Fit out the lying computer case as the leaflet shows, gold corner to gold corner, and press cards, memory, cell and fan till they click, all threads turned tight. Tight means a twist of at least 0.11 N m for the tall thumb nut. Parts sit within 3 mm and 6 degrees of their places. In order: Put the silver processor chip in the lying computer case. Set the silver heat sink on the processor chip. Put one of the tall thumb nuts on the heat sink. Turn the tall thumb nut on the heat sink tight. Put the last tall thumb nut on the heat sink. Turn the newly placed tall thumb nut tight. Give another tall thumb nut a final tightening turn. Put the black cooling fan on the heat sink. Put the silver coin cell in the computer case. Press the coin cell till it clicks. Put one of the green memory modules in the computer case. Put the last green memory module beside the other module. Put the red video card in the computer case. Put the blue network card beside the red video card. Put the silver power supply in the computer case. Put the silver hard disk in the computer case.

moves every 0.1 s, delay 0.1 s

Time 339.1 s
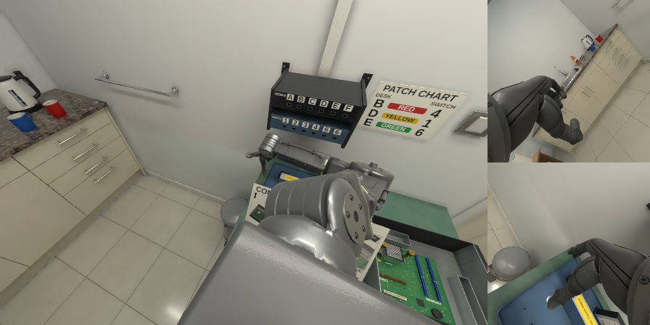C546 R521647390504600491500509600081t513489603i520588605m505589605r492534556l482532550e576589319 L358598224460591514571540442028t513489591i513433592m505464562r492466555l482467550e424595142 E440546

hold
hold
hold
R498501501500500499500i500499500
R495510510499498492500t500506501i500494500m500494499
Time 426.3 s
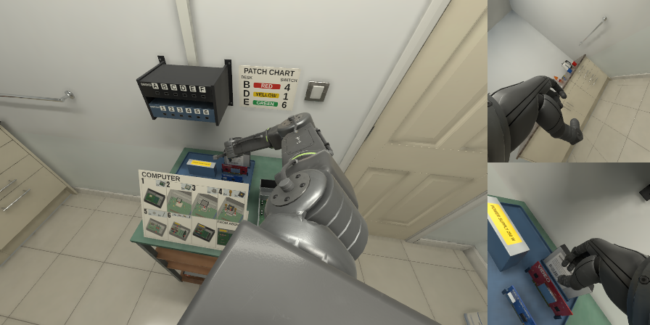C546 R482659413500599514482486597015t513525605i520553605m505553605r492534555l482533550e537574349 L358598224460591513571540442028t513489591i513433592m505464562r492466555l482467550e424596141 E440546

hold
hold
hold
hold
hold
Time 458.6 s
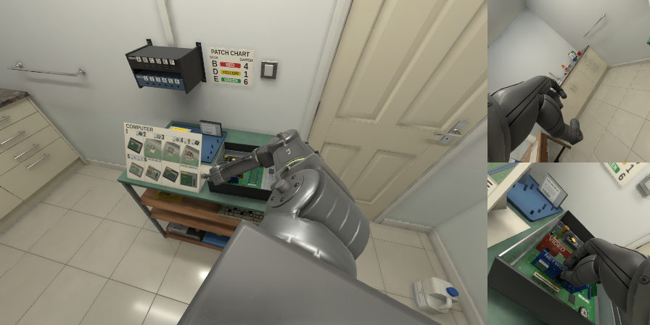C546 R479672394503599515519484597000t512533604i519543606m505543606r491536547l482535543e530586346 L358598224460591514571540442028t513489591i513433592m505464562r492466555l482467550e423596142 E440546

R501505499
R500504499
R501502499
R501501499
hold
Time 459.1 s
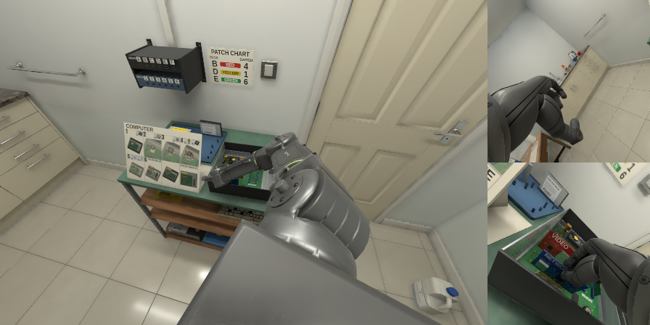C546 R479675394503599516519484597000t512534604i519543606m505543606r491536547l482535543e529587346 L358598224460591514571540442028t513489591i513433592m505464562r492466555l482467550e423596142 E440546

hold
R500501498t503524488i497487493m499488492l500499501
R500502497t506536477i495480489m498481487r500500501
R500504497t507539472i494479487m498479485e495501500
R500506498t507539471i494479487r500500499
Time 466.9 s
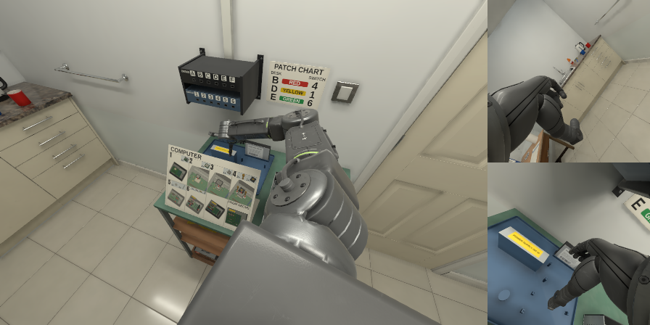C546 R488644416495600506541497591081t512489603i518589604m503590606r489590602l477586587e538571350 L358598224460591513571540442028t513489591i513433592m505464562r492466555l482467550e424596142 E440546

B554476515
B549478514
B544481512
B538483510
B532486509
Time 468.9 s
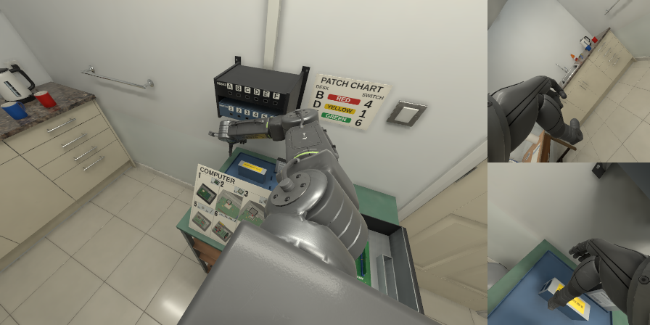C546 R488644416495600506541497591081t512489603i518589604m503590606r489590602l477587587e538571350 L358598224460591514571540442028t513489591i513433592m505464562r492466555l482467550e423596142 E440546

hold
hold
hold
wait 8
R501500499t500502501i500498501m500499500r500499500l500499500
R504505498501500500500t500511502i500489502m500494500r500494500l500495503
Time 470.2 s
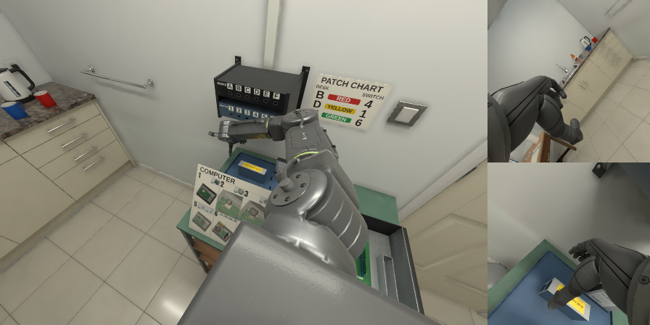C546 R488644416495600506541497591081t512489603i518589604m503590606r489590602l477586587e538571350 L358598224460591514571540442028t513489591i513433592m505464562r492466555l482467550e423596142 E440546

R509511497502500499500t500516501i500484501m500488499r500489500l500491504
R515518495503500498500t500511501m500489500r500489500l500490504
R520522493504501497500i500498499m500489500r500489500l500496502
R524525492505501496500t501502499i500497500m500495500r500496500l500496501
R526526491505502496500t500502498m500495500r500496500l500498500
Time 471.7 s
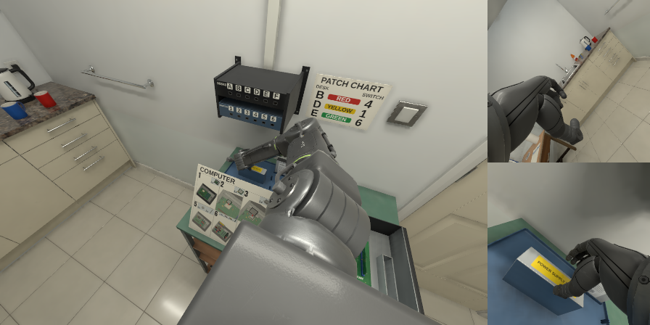C546 R511665409510597520544477587052t513507605i518571605m504572605r489573602l477571593e542577347 L358598224460591514571540442028t513489591i513433592m505464562r492466555l482467550e423596142 E440546

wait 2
R499505499
R499510500
R499515500
R499515499
R500512499
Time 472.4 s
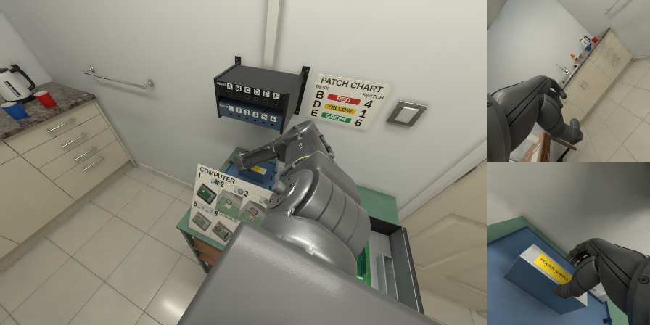C546 R510669409510597520544478587052t513507605i518571605m504572605r489573602l477571593e540580347 L358598224460591513571540442028t513489591i513433592m505464562r492466555l482467550e423596142 E440546

R500509499
hold
hold
hold
hold
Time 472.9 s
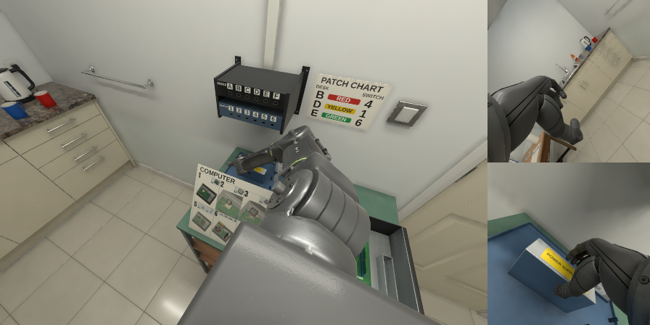C546 R510672409510597520544477587052t513507605i518571605m504572605r489573602l477571593e539582346 L358598224460591513571540442028t513489591i513433592m505464562r492466555l482467550e423596142 E440546

Rt500504500i500495500m500495500r500495500l499500499
Rl499500499
Ri500495500m500495500r500495500l500500499
Rt500504500i500495500m500495500r500495500l500502498
Rt500504500i500495500m500495500r500495500l499503498
Rt500504500i500495500m500495500r500494500l499504498
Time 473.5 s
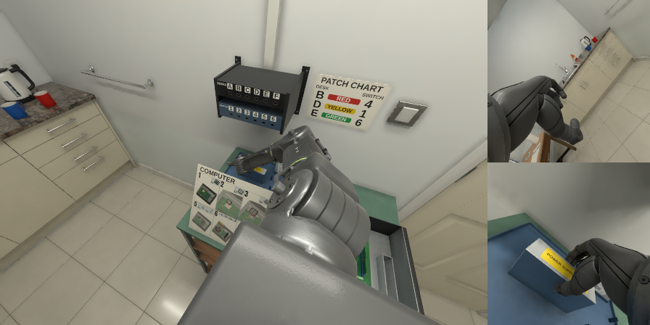C546 R510672409510597520544477587040t513512605i518564605m504564605r489565603l478568593e539582346 L358598224460591514571540442028t513489591i513433592m505464562r492466555l482467550e423596142 E440546

Rt500506499m500498500r500494500l499507498
Rt502523495i500489498m500495499r500497499
Rt503537487i499482495m500491497r501494498l499504499
Rt504540484i499479494m500489496r501493498
Rt504541483i499477493m500486496r501494499
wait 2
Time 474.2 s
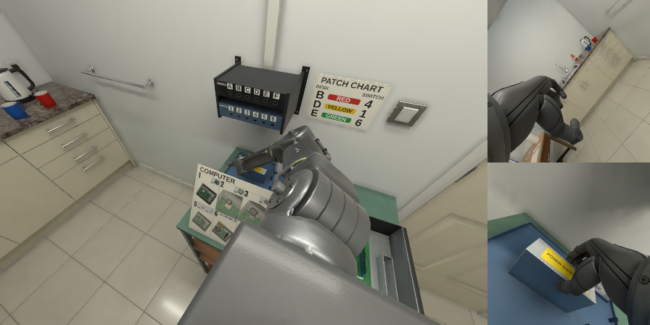C546 R510672409510598520544478587035t513515605i517562605m503563606r490564602l477572593e539582346 L358598224460591514571540442028t513489591i513433592m505464562r492466555l482467550e423596142 E440546

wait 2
R501497499
R501493499
R501484500
R500474501500500500500
R497462505499500500500
R494451509498499500500
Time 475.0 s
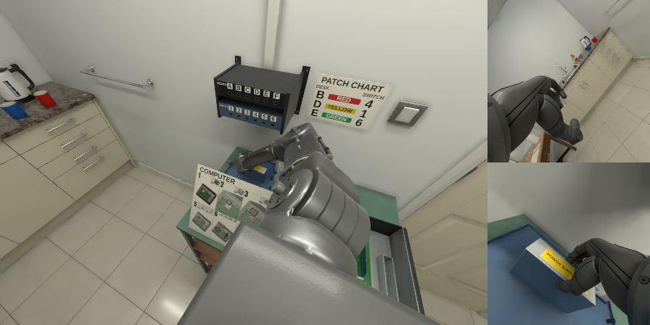C546 R510667409510598520544478587035t514515605i517562605m503562606r490563602l477572593e542577346 L358598224460591513571540442028t513489591i513433592m505464562r492466555l482467550e423596141 E440546

R489446515497499500500
R484446518497498501500
R483452514
R485459507501499501500
R491473501
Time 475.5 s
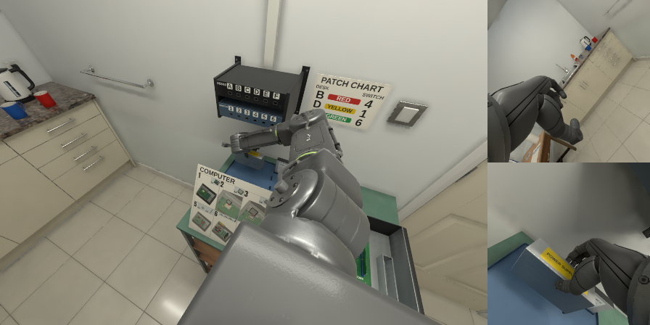C546 R505647416509598516543482589035t514515605i517562605m503562606r490562602l477572593e544569349 L358598224460591513571540442028t513489591i513433592m505464562r492466555l482467550e423596141 E440546

R496485498
hold
hold
hold
hold
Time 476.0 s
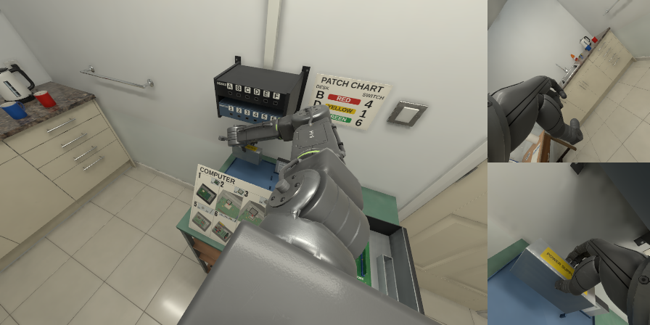C546 R503643416509598517542481588035t514515605i517562605m503562606r490562602l477572593e544568349 L358598224460591513571540442028t513489591i513433592m505464562r492466555l482467550e423596141 E440546

Rt502540483r500494499 B495501500
B487502499
B477504498
R504494495500500500500 B468506498
B459508497
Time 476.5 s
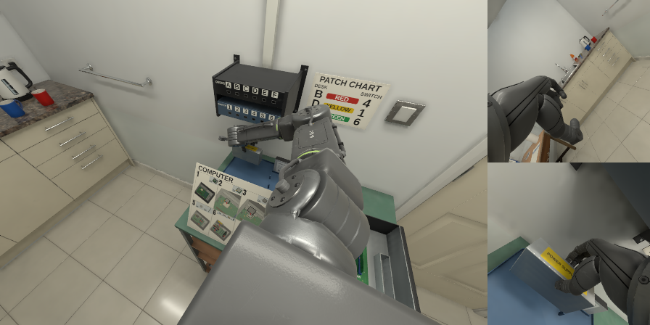C546 R504643415509598517543481588035t514515605i517562605m503562606r489562602l477572593e548567346 L359598223460591513571540442028t513489591i513433592m505464562r492466555l482467550e427595138 E440546

R502495496 B452509497
Rt501540483 B445511496
B439512496
B434513495
B431513495
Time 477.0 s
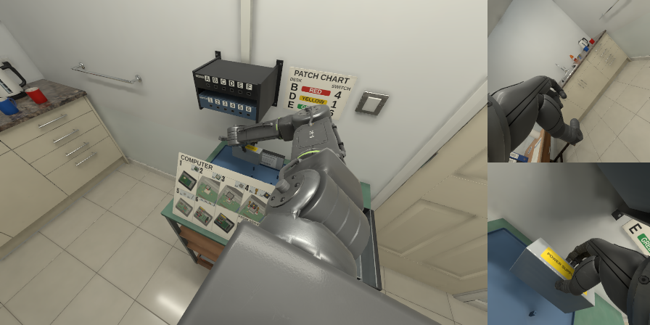C546 R503643416509598517542481589035t513515605i517562605m503562606r489562602l477572593e548567346 L358598223460591513571540442028t513489591i513433592m505464562r492466555l482467550e427596138 E440546

B429513495
B428514495
B429514495
B431513495
B434512495
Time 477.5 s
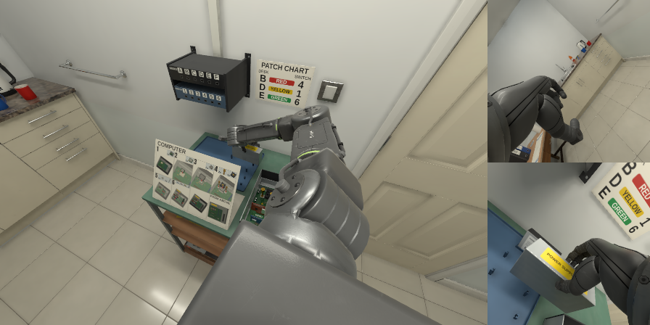C546 R503643416509598517542481589035t513515605i517562605m503562606r489562602l477572593e547568347 L358598224460591513571540442028t513489591i513433592m505464562r492466555l482467550e426596139 E440546

B439512496
B444511496
B451509497
B458508497
B467506498
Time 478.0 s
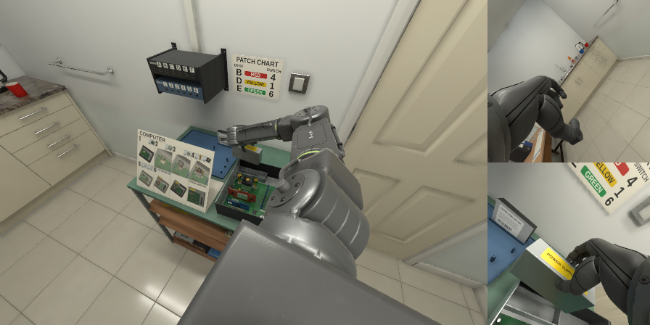C546 R502642416509598517542481588035t513515605i517562605m503562606r489562602l477572593e545568348 L357598224460591514571540442028t513489591i513433592m505464562r492466555l482467550e424596141 E440546

Rt501540483m501487495 B476505498
B486503499
hold
hold
hold
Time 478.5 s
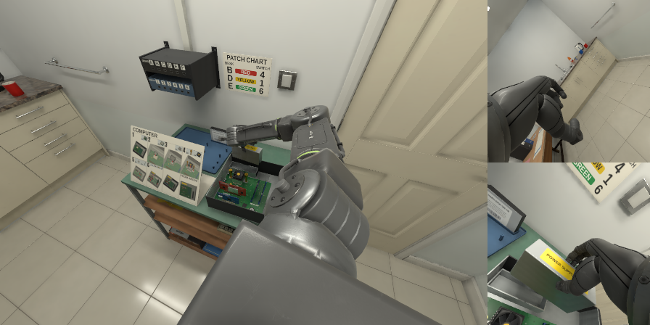C546 R502642416509598517542481588035t512515605i517562605m503562605r489562602l477572593e543568350 L357598224460591514571540442028t513489591i513433592m505464562r492466555l482467550e422596142 E440546

hold
hold
R503495496
hold
hold
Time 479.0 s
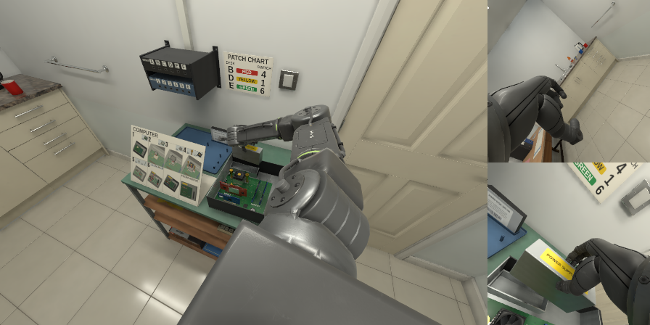C546 R503643416509598517542481588035t512515605i517562605m503562605r489562602l477572593e544568349 L358598224460591513571540442028t513489591i513433592m505464562r492466555l482467550e423596141 E440546

hold
hold
hold
hold
R500506498500498502500
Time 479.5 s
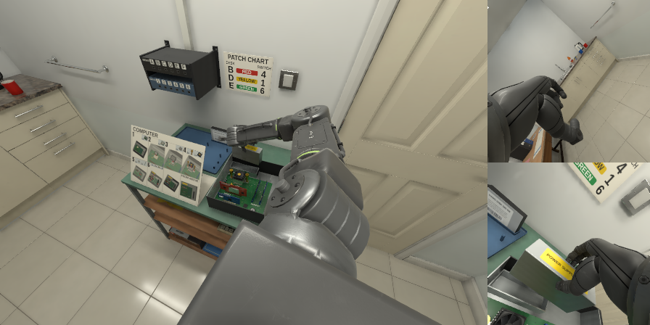C546 R503643416509598517542481589035t512515605i517562605m503562605r489562603l477572593e545568349 L358598224460591513571540442028t513489591i513433592m505464562r492466555l482467550e424596141 E440546

R499517500501496504500
R497529502501493506500
R497534503502492506500
R497532501502492506500
R498525500502494505500
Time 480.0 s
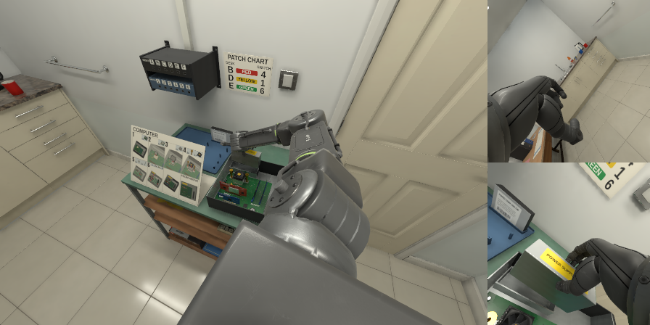C546 R502654417501598518537482591035t512515605i517562605m503562605r489562602l477572593e542573348 L358598224460591513571540442028t513489591i513433592m505464562r492466555l482467550e423596141 E440546

R499514498
hold
hold
hold
hold
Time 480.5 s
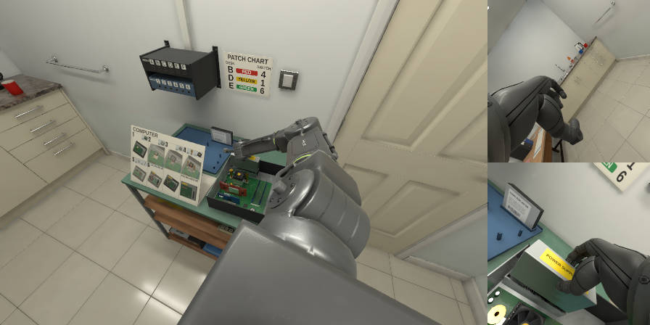C546 R501660418497598520533482593035t511515605i517562605m503562605r489562602l477572593e542576347 L358598224460591513571540442028t513489591i513433592m505464562r492466555l482467550e424596141 E440546

hold
hold
R500495498
hold
hold
Rt504541483i500478493r500494499
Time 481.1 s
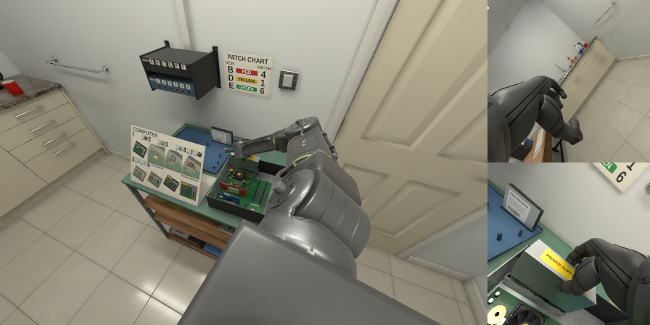C546 R501659418497598520533482593035t512515605i517562605m503562605r489562602l477572593e542576347 L358598224460591513571540442028t513489591i513433592m505464562r492466555l482467550e423596141 E440546

R501496498
hold
R501497498
R500499499
R499501500501500501500
R499502501
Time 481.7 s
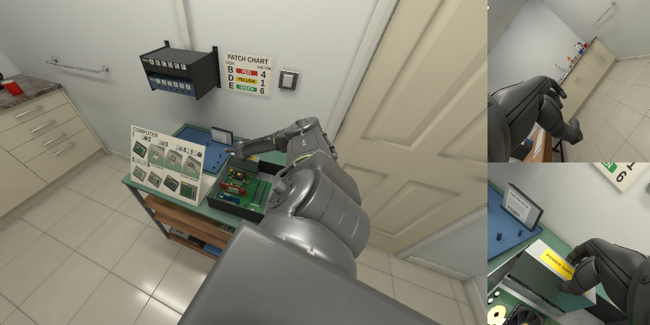C546 R501660418497598520533482593035t512515605i518562605m503562605r489562603l477572593e541576347 L358598224460591513571540442028t513489591i513433592m505464562r492466555l482467550e423596141 E440546

R499502500
R500501499
R500500498
R500500497
R500500497
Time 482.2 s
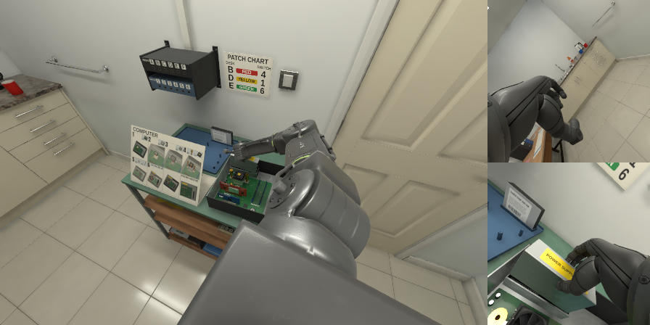C546 R501662418496598520534482592035t512515605i518562605m503562605r489562603l477572593e540578347 L358598224460591513571540442028t513489591i513433592m505464562r492466555l482467550e424596141 E440546

hold
hold
hold
hold
R502497498
R503498498
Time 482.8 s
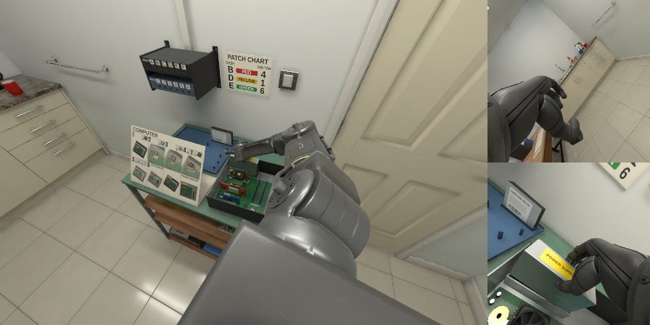C546 R501663418496598520534482592035t512515605i518562605m503562605r489562603l477572593e540578347 L358598224460591513571540442028t513489591i513433592m505464562r492466555l482467550e424596141 E440546

R504499498
R503500498
R501502498499500499500
R499503498499500497500
R497503499499500496500
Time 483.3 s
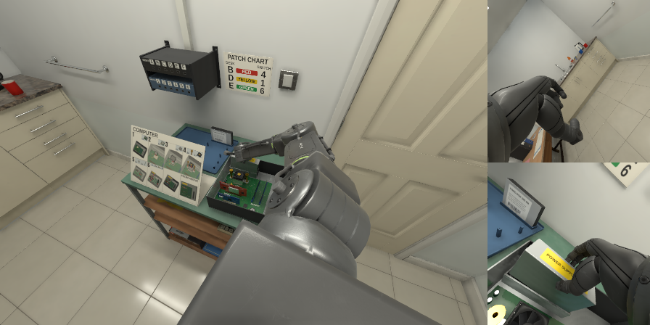C546 R501665418498598519533483593035t512515605i518562605m503562605r489562603l477572593e539580347 L358598224460591513571540442028t513489591i513433592m505464562r492466555l482467550e423596141 E440546

R497502499499500496500
R496501499499500496500
R497501499
R498501499
R499502499
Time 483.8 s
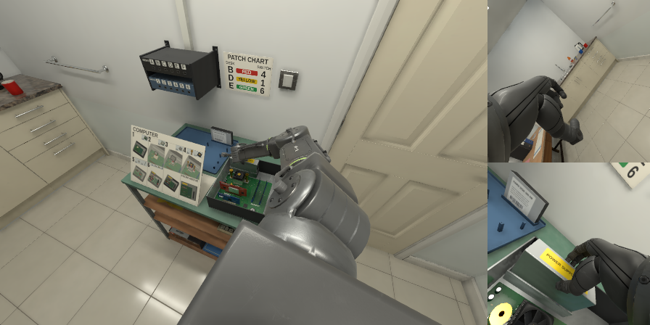C546 R500667419503598518532482593035t512515605i518562605m503562605r489562603l477572593e535583346 L358598224460591513571540442028t513489591i513433592m505464562r492466555l482467550e424596141 E440546

R500502499
R500503498
R501506498
R501507499
R501498500500500500500
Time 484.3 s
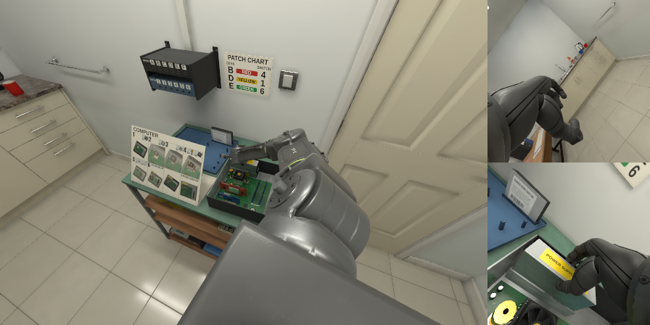C546 R500669419503598519532481593034t512514605i518561605m504561604r489562602l477572593e534585347 L358598224460591514571540442028t513489591i513433592m505464562r492466555l482467550e424596143 E440546

hold
hold
Rt504541483m501489497
hold
hold
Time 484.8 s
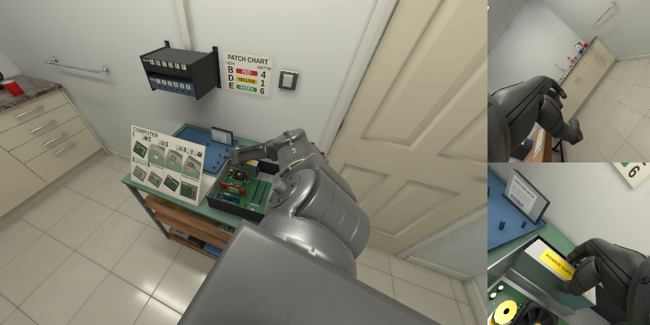C546 R500668419503598519532481593034t512514605i518561605m504561605r489562602l477572593e534584346 L358598224460591514571540442028t513489591i513433592m505464562r492466555l482467550e424596142 E440546

hold
Rt503535488i499483495m500491498r500496499
Rt501527493i500488497m500494499r500497499l500502499
Rt501522495i500490498m500496499
Rt500518496i500492498m500497499r500498500l500503499
Rt500516497i500494499m500498500r500499500
Rt500514498i500496499m500499500
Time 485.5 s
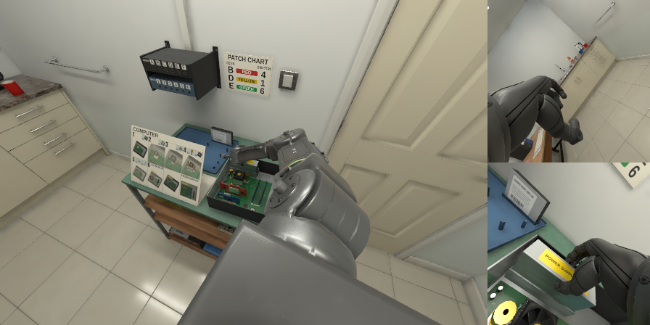C546 R500668419503598519532481593036t512512605i518560605m504560605r489561602l477572592e534584346 L358598224460591514571540442028t513489591i513433592m505464562r492466555l482467550e424596142 E440546

Rt500513498
Rt500512498i500497499
Rt500511499
hold
Rt500510499
R501500499499500500500t501508499i499498500m500499500r501499500
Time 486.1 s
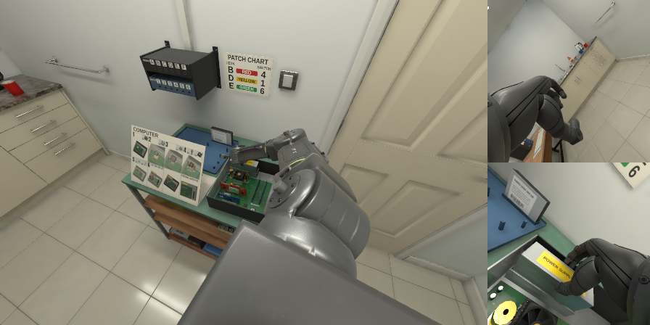C546 R500668419503598519532481593031t512516605i518558604m504560605r489561602l477573592e534584346 L358598224460591514571540442028t513489591i513433592m505464562r492466555l482467550e424596142 E440546

Ri499498500m500499500
Rm500499500
R501500500t501506499m500499500r500499500
Rm500499500
hold
Rr500499500
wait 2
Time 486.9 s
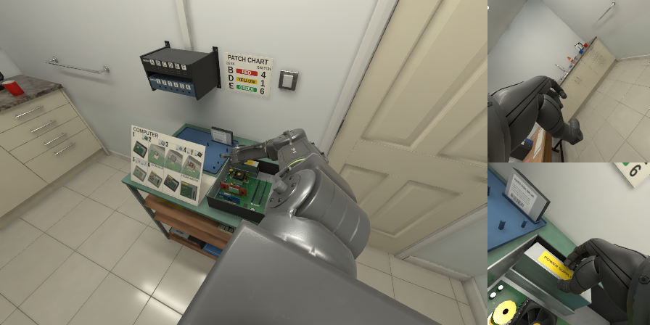C546 R500668419503598518532482593027t512517604i517556604m504558605r490558602l477574592e534584347 L358598224460591514571540442028t513489591i513433592m505464562r492466555l482467550e424596142 E440546

Rr500499500
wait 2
R501498500
R501496500t500502500i500504501m500503501r500503500
R501494500t500496500i500509501m500508501r500508500l499500500
R502492500499500500500t500493500i500511501m500510500r500511500l500499500
R505489506495501502500t500493500l500496500
R510486513490501504500i500504500l500499499
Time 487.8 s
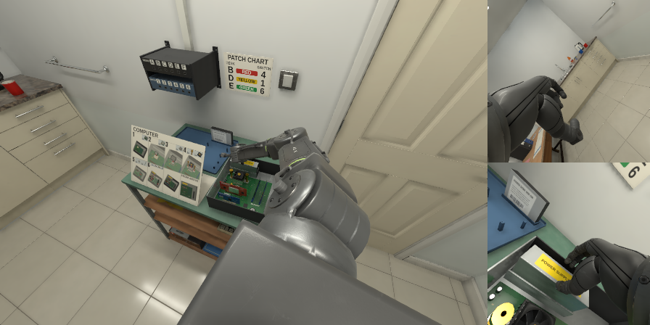C546 R500667419503598517533483593041t512512605i517566606m504566605r490567602l477571593e535582347 L358598224460591513571540442028t513489591i513433592m505464562r492466555l482467550e423596142 E440546

R517482523489499508500t500498500l499501499
R523481528491495512500l499503499
R525480527498491513500l499503499
R522482521504490512500t500501500
R514488512506493508500
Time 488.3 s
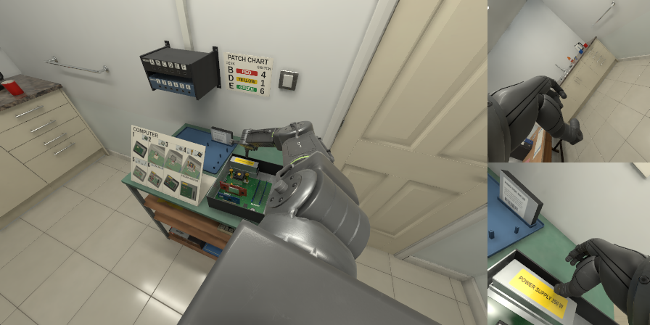C546 R508660429489599506528498596046t512509605i517568605m504568605r490569602l477568594e540577348 L358598224460591514571540442028t513489591i513433592m505464562r492466555l482467550e424596142 E440546

R507494504
R502498500501499501500
hold
hold
R500499498
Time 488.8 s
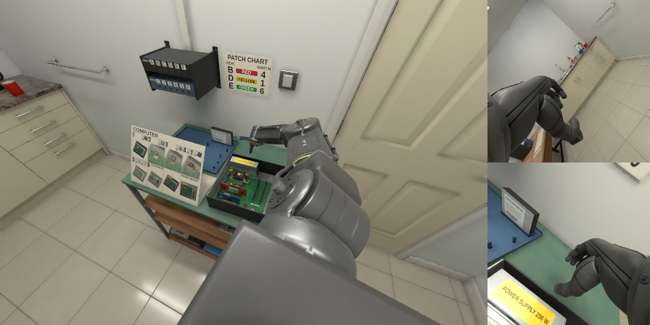C546 R510658432484598509524495597046t512510605i517568605m504568605r490569602l477568594e541576348 L358598224460591513571540442028t513489591i513433592m505464562r492466555l482467550e423596142 E440546

hold
hold
hold
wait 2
R500500499
hold
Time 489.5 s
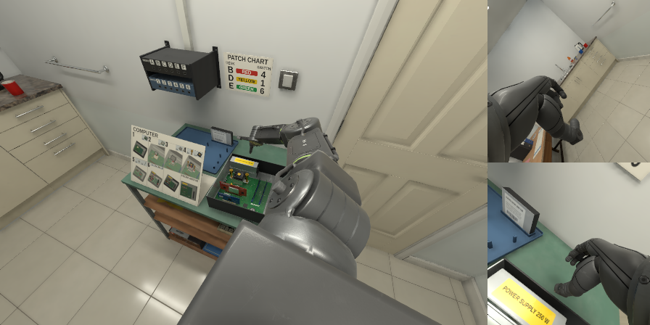C546 R510658431484598509524495597046t512510605i517568605m504568605r490569602l477568594e541576348 L358598224460591513571540442028t513489591i513433592m505464562r492466555l482467550e423596142 E440546

hold
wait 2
B504500499
B511499497
R500499499 B519499495
B527499494
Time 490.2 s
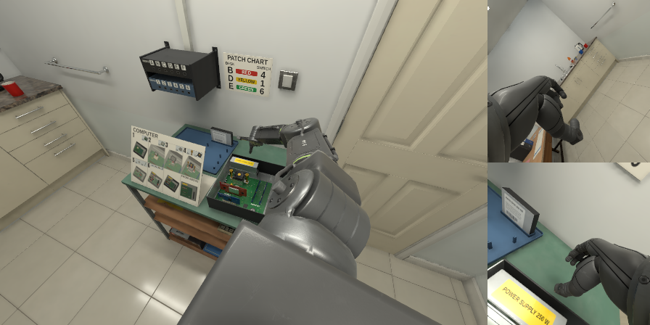C546 R509658432484598509524495597046t512510605i517568605m504568605r490569602l477568594e539577349 L357598224460591514571540442028t513489591i513433592m505464562r492466555l482467550e421596144 E440546

B535498492
B542497490
B547497488
B552497487
B556497486
